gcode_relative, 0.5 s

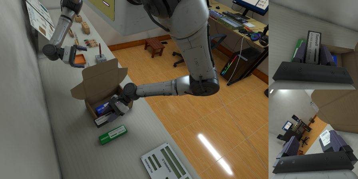R 98 -220 993, -82 57 -9, 52 65 -56, 94. L 139 137 888, 82 2 -57, 3 -100 0, 45. Base. Camera 318 484 1539, -46 -48 -75, -80 58 12

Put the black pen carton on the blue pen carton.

T2 G91 G1 X-44.8 Y-88.0 Z1.5 A0.1 B0.0 C-0.4 S36.7
